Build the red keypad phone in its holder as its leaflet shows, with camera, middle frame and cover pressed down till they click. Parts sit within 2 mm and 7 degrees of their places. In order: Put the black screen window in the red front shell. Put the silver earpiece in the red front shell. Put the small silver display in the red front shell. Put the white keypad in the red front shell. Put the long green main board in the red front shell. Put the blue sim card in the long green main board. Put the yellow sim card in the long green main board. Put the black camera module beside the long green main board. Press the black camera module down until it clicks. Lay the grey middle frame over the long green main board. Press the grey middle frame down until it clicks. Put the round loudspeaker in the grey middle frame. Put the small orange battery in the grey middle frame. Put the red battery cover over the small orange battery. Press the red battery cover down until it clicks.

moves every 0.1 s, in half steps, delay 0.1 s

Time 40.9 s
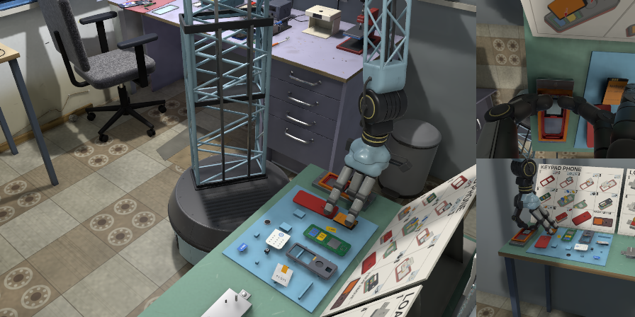C537 R585691467499600499437498423007t500483658i530623659m500513660r470621660e570514506

R500500500
R500498500
R500500500
hold
R498502499m500498499
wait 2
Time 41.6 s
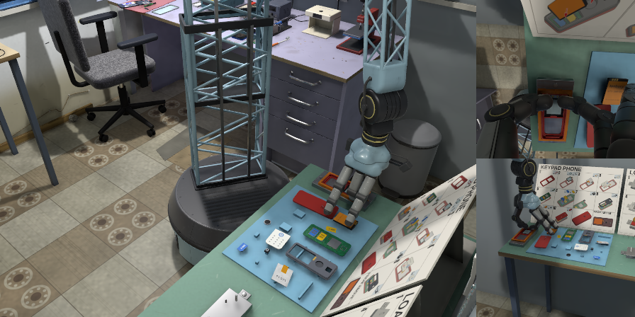C537 R585691467499600499437498423007t500483658i530623659m500513660r470621660e570514506

hold
Rm500499500
Rt500499500m500499500
Rm500501500
hold
Rt500498500m500502500
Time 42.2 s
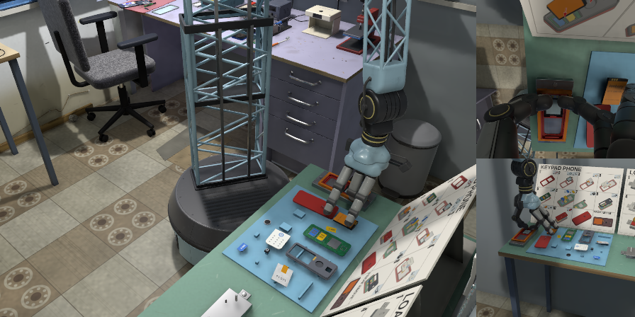C537 R585691467499600499437498423007t500483658i530623659m500513660r470621660e570514506

Rm500503500
Rt500497500m500504500
Rt500497501
Rt500496501m500503501
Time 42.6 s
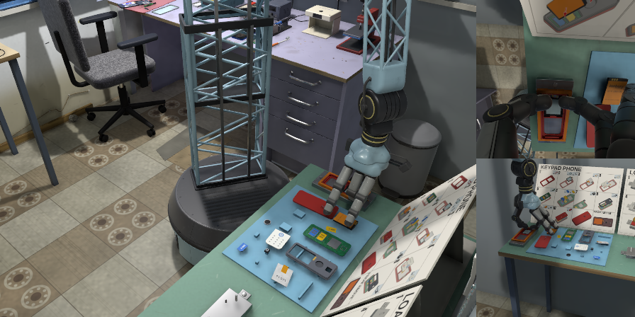C537 R585691467499600499437498423011t500481657i530623659m500516660r470621660e570514506

hold
Rm500502501
hold
Rm500502501
hold
Rm500502502
R500500500t500498502
R500496500
R500492500
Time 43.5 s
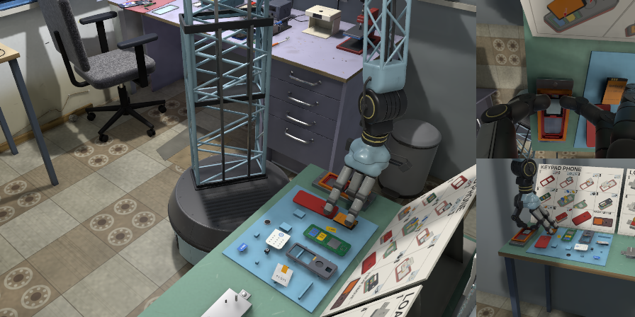C537 R585691467499600499437498423014t500479658i530623659m500517661r470621660e570514506

R500486500t500499501
R500486500t500502499i500501499m500500499r500502499
Rt500503499m500499499r500503498
Ri500502498r500503497
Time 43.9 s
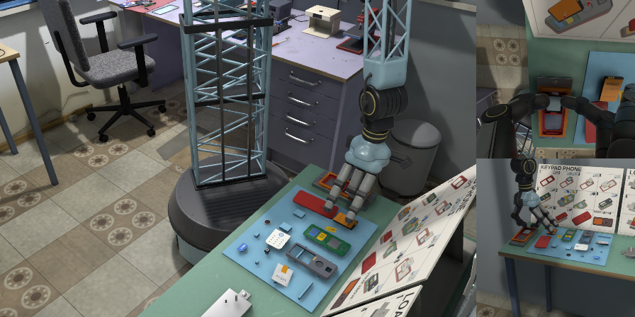C537 R585689467499600499437498423016t500479659i530623659m500518661r470622660e570512506

Rm500499499
Rr500502498
Ri500503497r500503497
Rr500503497
Rr500505496
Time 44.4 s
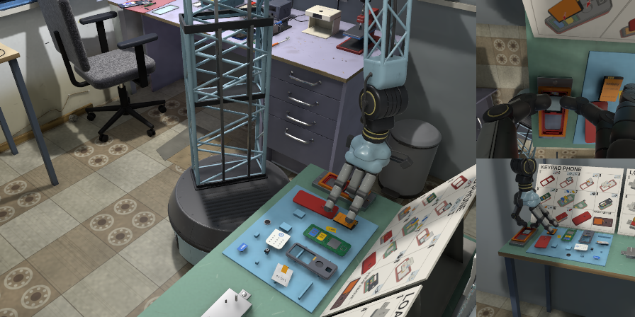C537 R585689467499600499437498423013t500481658i530622659m500517660r470620661e570512506

Rr500503497
Ri500504496
Rr500505496
R500504500r500505496
R500510500499500497500
R500510500500500496500
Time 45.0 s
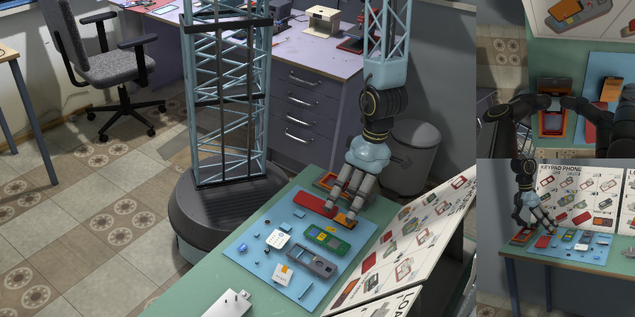C537 R585689467499600499437498423013t500481658i530622659m500517660r470623659e570512506

R498506499
hold
R501500503
hold
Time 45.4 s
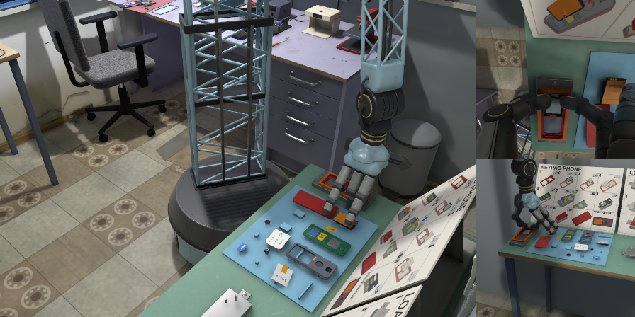C537 R585691467501600498437499423013t500481658i530622659m500517660r470625657e568513505

hold
hold
R500502500
hold
R498504499
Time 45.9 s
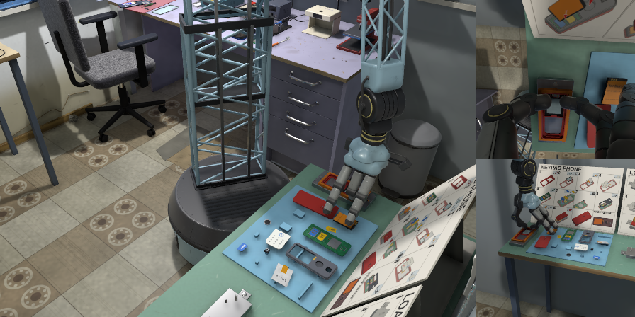C537 R585691467501600498437499423013t500481658i530622659m500517660r470625657e568513505

hold
R500504500
hold
R500500500
hold
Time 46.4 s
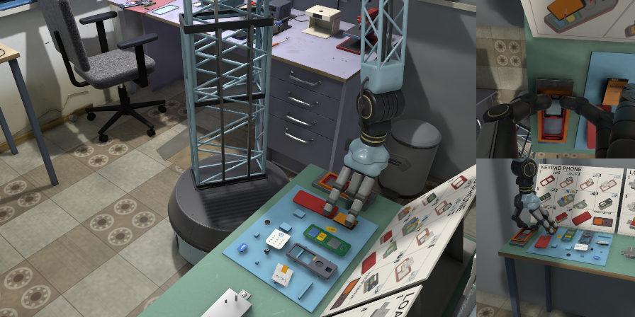C537 R585691467501600498437499423012t500481658i530622659m500517660r470625657e568514504

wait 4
R499500502t500501500i500503498
Rt500504500m500496500
Rt500505500
Rm500495500
Rt500504500m500495500
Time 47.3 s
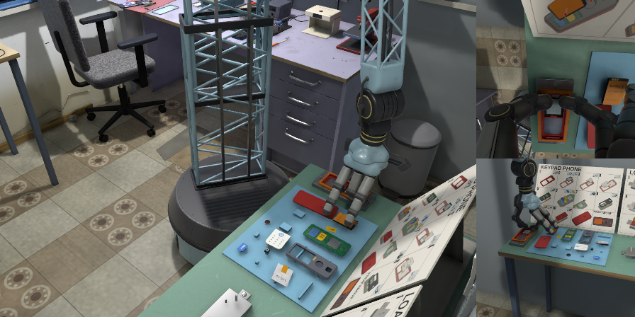C537 R585691467501600498437499423006t500485658i530624657m500514660r470625657e568514505

Rt500504500m500495500
Rt500504500m500495500
Rt500504500
Rt500500499i500499501m500499500r500499501
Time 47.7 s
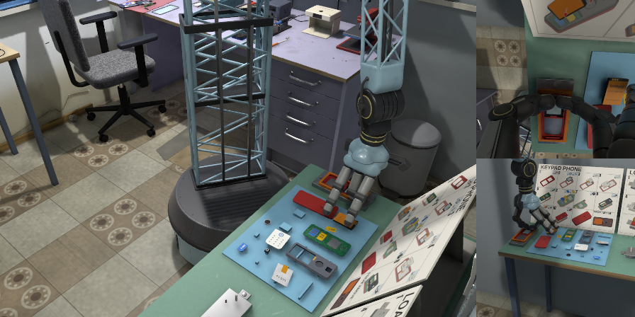C537 R585691467501600498437499423000t500488658i530625657m500509660r470625657e568514505

Rt500500499i500498502m500498499r500498502
Rt500500499i500497503
Ri500497503
Rr500499501
Ri500499500
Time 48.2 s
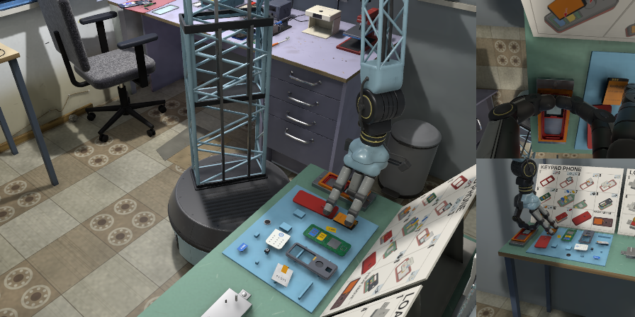C537 R585691467501600498437499423000t500488658i530622659m500509660r470623659e568514505

hold
Ri500501499
R500498500t500499500i500505496m500501500
Rt500495500i500503498m500505500r500501499
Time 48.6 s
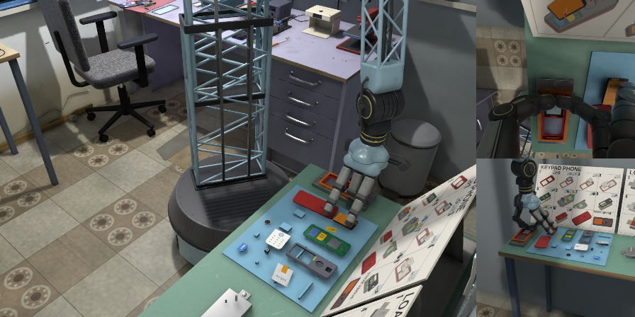C537 R585691467501600498437499423000t500488658i530618663m500509660r470622659e568514505

R500498500t500492500i500505496m500509500r500502498
Ri500504496m500509500
Rt500495500r500503497
Ri500503497
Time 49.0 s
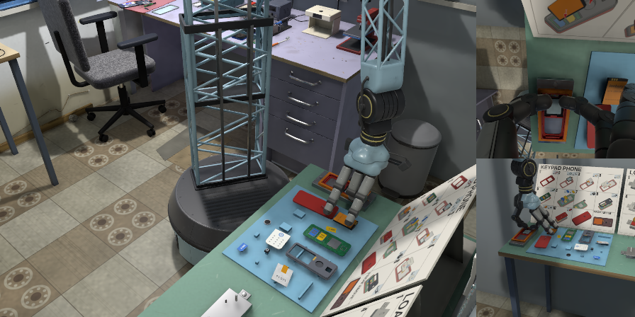C537 R585691467501600498437499423012t500481658i530622659m500517660r470622659e568514505

Ri500504496
Rr500504496
R500498500
R500494500i500505496
R500488500
R500484500i500503497
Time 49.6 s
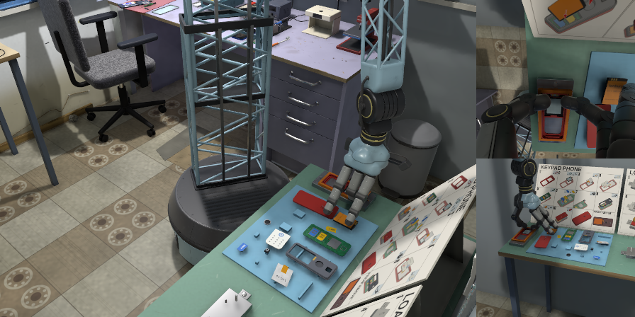C537 R585690467501600498437499423016t500480658i530623658m500519660r470622659e568513505

R500488500
R497494501
hold
R500500500
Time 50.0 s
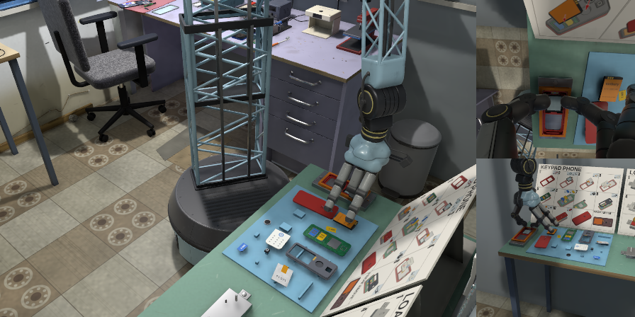C537 R585688467501600498437499423016t500479658i530625657m500519660r470622659e568511505

hold
R500500500
hold
hold
R498484499
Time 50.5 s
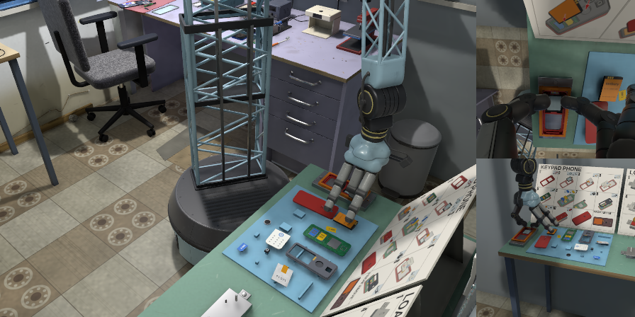C537 R585688467501600498437499423016t500479658i530625656m500519660r470622659e568511505

R494470493t500498500m500501500
R475462475501498503500t500495500m500505500
R455466455505496504500t500491500m500508500
R439478436506494507500t500489500m500511500
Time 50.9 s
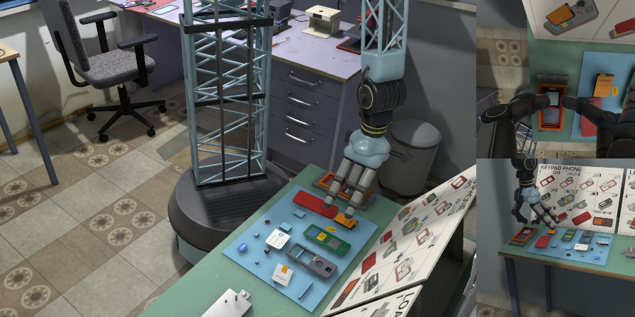C537 R583683465500600499437499422018t500478658i530625656m500520660r470622659e566507505

R428492425508490507500t500489500m500510500
R423500421509488510500t500493500
R422502418509488510500
R422500418509490510500
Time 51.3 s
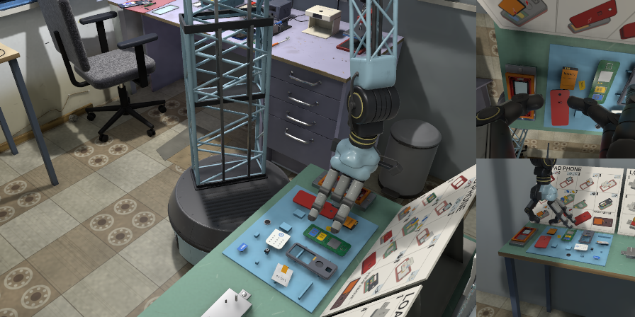C537 R567681448494600505443500418042t500466658i530625656m500531660r470622659e555511498

R422500420509490510500
R423500421509490510500
R423502421507488509500
R423502421507488509500
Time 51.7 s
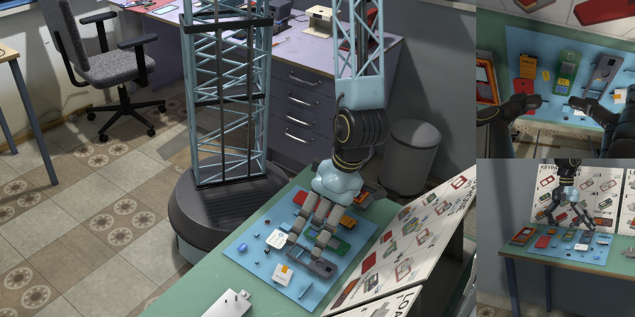C537 R550680431486598511449502414043t500465658i530625656m500532660r470622659e546522492

R422500420507488509500
R422500418507490509500
R425504422506490511500
R434516433507490509500
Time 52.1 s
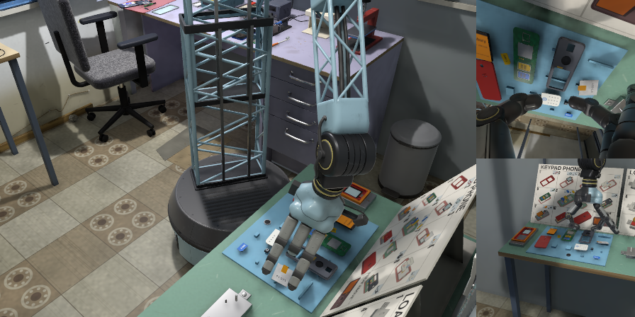C537 R536680416480597515456504410044t500465658i530625656m500532660r470622659e539532488

R447526447504492506500
R464534465
R480532479
R492522493499500502500
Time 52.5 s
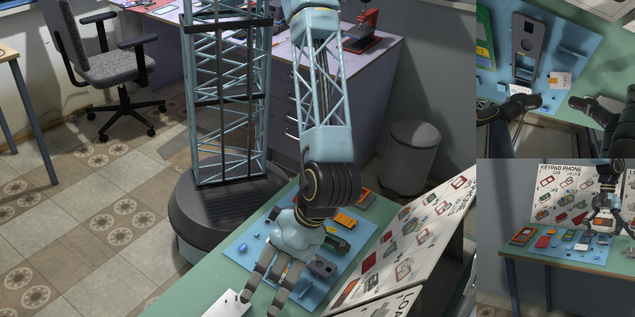C537 R524685405475595518460506408044t500465658i530625656m500532660r470622659e531551486

hold
hold
hold
hold
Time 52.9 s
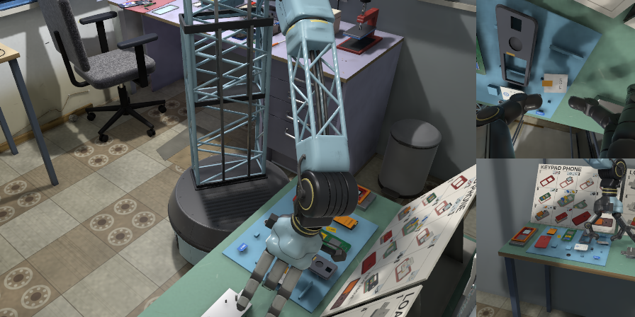C537 R523688404474595517460506408044t500465658i530625656m500532660r470622659e530556486

hold
hold
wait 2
R504500500499500497500
R507502498497498497500
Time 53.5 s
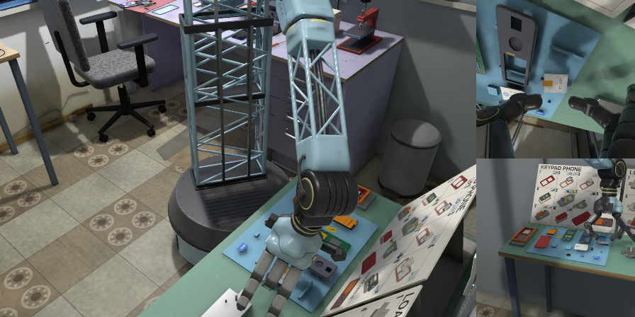C537 R524688404474595517460506408044t500465658i530625656m500532660r470622659e530556486

hold
hold
hold
R500502500
R500506500
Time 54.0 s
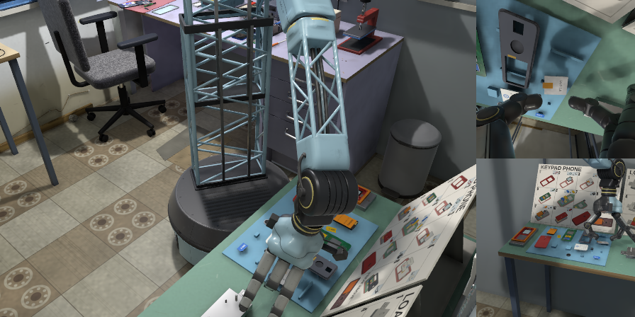C537 R524688404475596516461505408044t500465658i530625656m500532660r470622659e530555486

R500508500
R500508500
R500508500
R500508500
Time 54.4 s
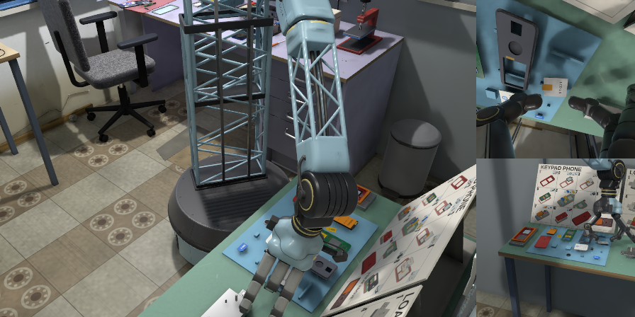C537 R525690404475596516461505408044t500465658i530625656m500532660r470622659e530557486

R498508499
R497508501
R499508502
R500508500
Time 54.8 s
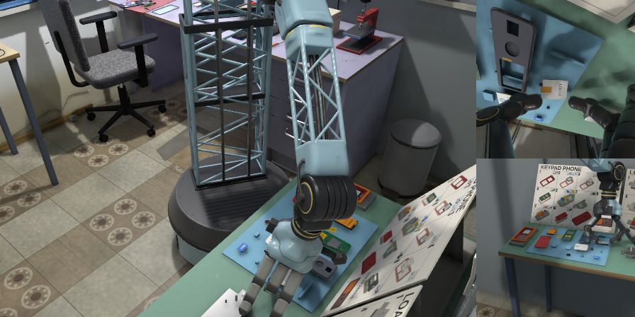C537 R524691404475596516461505408044t500465658i530625656m500532660r470622659e530559486

R500506500
hold
R500500500
hold
hold
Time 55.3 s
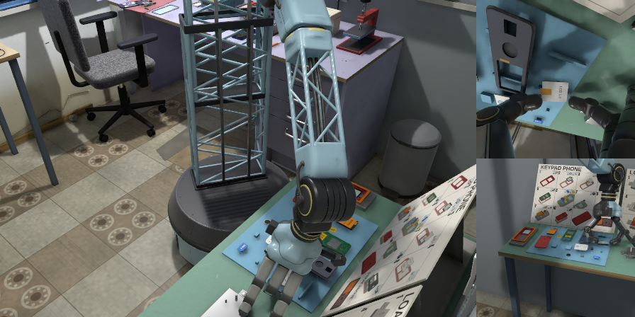C537 R524692404475596516461505408044t500465658i530625656m500532660r470622659e529560487

Rt500501500m500496500r500503498
R500500500t500504500m500495500
Rt500507500m500495500
Rt500503500i500499501m500499499r500501499
Rt500502500i500496504m500499499r500497503
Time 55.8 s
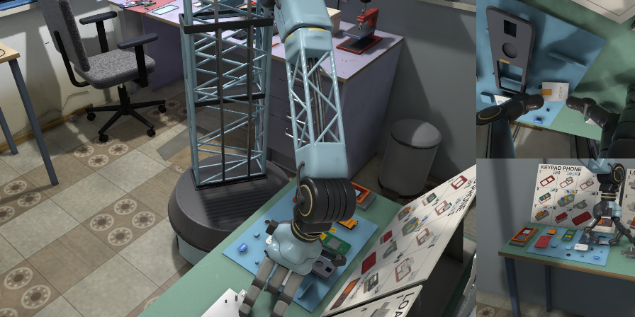C537 R524692404475596516461505408036t500469658i530625656m500528660r470624657e529560487

Rt500501499i500494505m500498499r500494505
Ri500494505
Ri500497502r500497502
Ri500495504r500497502
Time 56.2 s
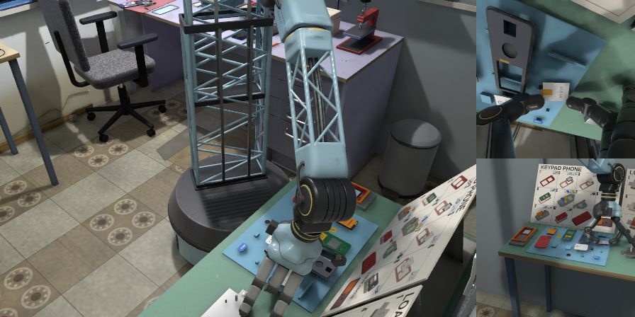C537 R524692403475596516461505408036t500469658i530620661m500528660r470619662e529560487

hold
Rr500497502
R499494502
R501484503501500498500
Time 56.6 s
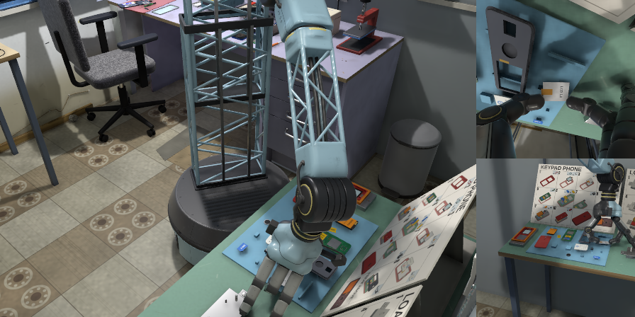C537 R524692404475596515461505408036t500469658i530618662m500528660r470616664e530559487

R501476503498498493500
R503470503492494486500
R503468508489490479500
R506462513485488473500t500501500
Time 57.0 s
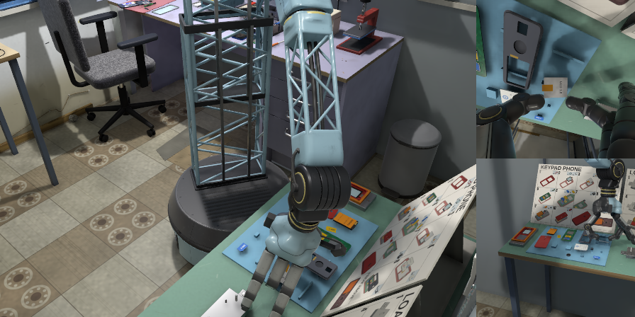C537 R525687404483598510465504406034t500470657i530616664m500527660r470615664e528544485

R511464521485484473500t500501500m500499500
R515472523489484479500t500503500i500509493r500509493
R511486515t500501500i500507495m500498500r500507495
Ri500507494m500500501r500508494
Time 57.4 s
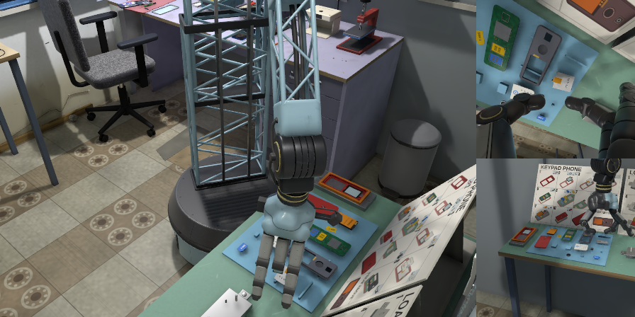C537 R527681408497600501475500403032t500471658i530620661m500526659r470619661e522528484

hold
Rt500501500i500499500m500499500r500498501
Rt500499500i500501499m500501500r500500499
R499504497501504503500t500496500m500505500r500501499
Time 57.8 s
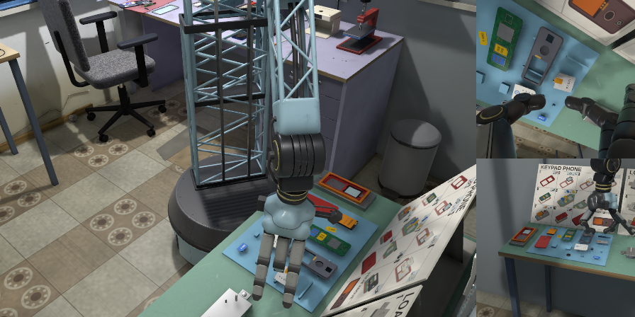C537 R527681408497600502475501403031t500471658i530623659m500526660r470622659e521527484

R500508494504508506500t500494500m500507500
R500514489508514512500
R497518486511522517500
R496524483512524518500
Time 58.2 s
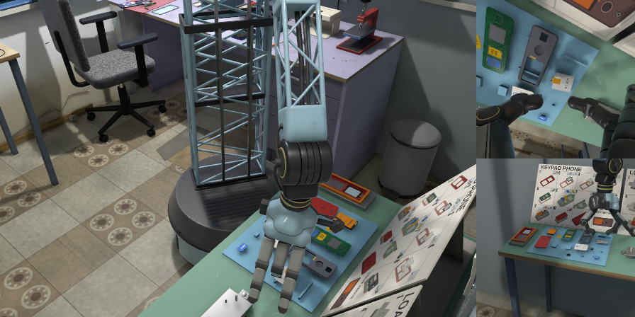C537 R527684406490599507465503407043t500466658i530625657m500532660r470625657e526536484

R498524484511524517500
R496520488509518516500
R499512491506512511500
R500506496502506505500
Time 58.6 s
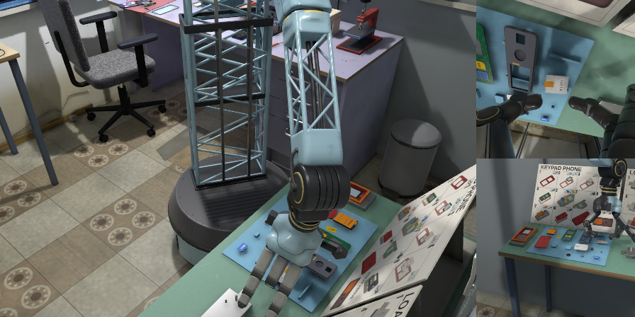C537 R526687404482597516452505412044t500466658i530625657m500532660r470625657e529550485

R499502497501502503500
hold
hold
hold
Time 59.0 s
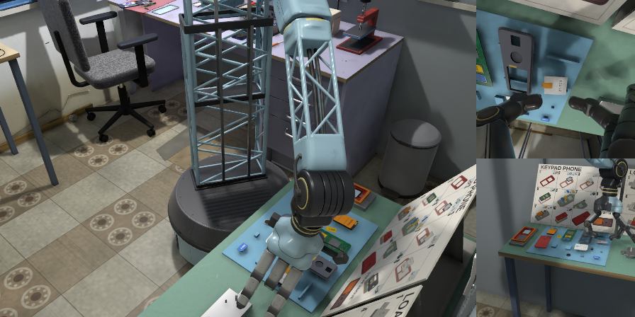C537 R527688403481597517450505413044t500466658i530625657m500532660r470625657e529555486

hold
hold
R499502502498500499500
R499504502
R499502502498500499500
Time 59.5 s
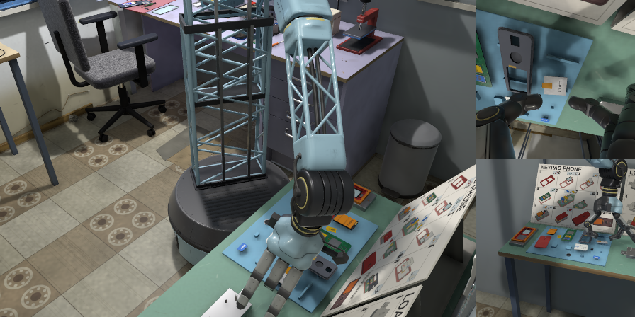C537 R526688403481597516451505413044t500466658i530625657m500532660r470625657e529555486

hold
hold
hold
hold
R500504500
